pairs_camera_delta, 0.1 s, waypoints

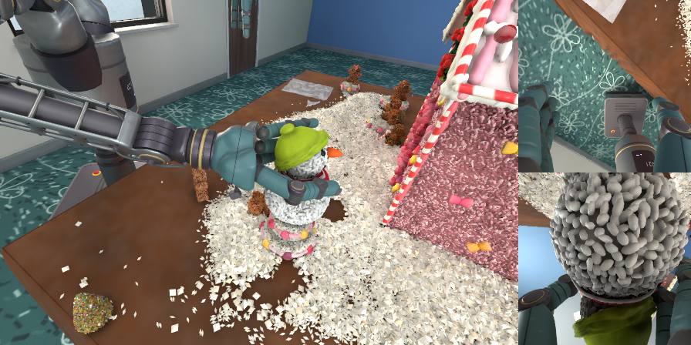R 135 -5 537, 98 17 11, 2 -60 80, 83, tips 0 -56 232, 37 146 221, 0 55 234, -37 154 216. L -82 -750 1286, -6 78 63, 17 63 -76, 202, tips 0 120 232, 37 -117 234, 0 -117 234, -37 -117 234. Camera 1307, 6 -78 -62

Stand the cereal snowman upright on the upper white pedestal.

R: position x=+1 y=-1 z=+0 rotation rx=+0.3 ry=-0.3 rz=+0.1 grip=+43 thumb thumb_x=+0 thumb_y=-17 thumb_z=+0 index index_x=+0 index_y=+17 index_z=-13 middle middle_x=+0 middle_y=+32 middle_z=-2 ring ring_x=+0 ring_y=+7 ring_z=-6 | L: position x=+0 y=+0 z=+0 rotation rx=+0.0 ry=+0.0 rz=-0.1
